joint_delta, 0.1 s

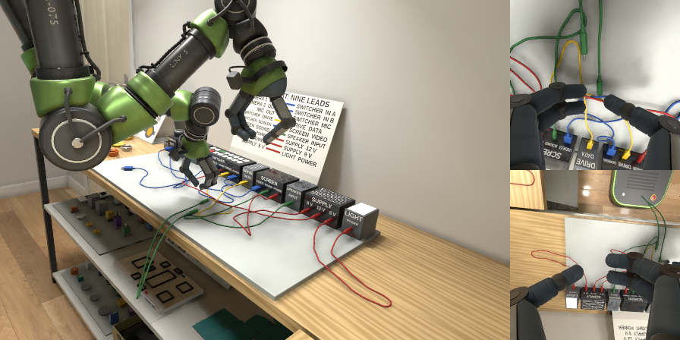R joints 16 -3 137 -37 -109 -138, 372 -372 276, -1 1 -100, -19 98 1, 25, tips 0 -22 130, 12 20 131, -12 21 131. L joints -43 18 74 -26 -112 -43, 462 -82 66, 13 -14 -98, -10 98 -15, 20, tips 0 19 130, 12 -18 130, -12 -18 131. Torso joints 775. Base. Camera -99 -831 447, 68 66 -33, 71 -70 7

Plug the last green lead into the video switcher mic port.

R500500499500500500499t500500500i500500500m500500500 L502541410509493522501t500500500i500500500m500500500 B500500500
